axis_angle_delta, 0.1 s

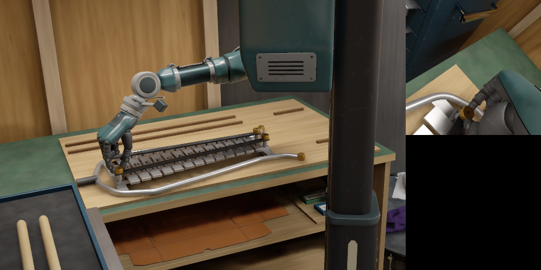R 473 -210 67, 3 1 -100, 70 72 3, 5, tips 12 33 124, 15 61 126, 7 45 63, -10 43 56, -22 42 51. Base. Camera -11 1125 692, 18 -91 -37, -98 -17 -5

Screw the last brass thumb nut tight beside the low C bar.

position: -0.1 0.2 0.0; rotation: 0.02 0.04 1.00 5.7; gripper: 0.0; thumb: 0.9 1.5 -0.5; index: 0.2 -1.7 -0.6; middle: 0.0 0.0 0.0; ring: 0.0 0.0 0.0; little: 0.0 0.0 0.0
base: 0.0 0.0 0.0
